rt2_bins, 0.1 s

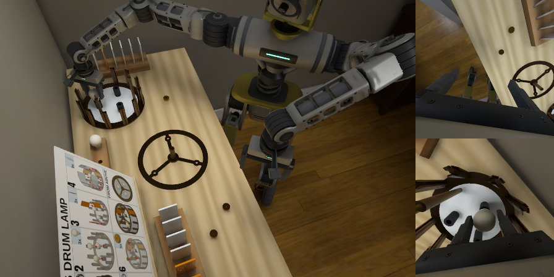R 221 -680 86, 0 0 -100, 4 -100 0, 53. L 441 49 246, 0 0 -100, 0 -100 0, 110. Base. Camera 886 0 969, -56 -15 -81, -31 95 4

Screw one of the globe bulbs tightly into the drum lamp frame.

0 128 128 128 128 128 168 132 128 128 128 128 128 128 0 128 128 128
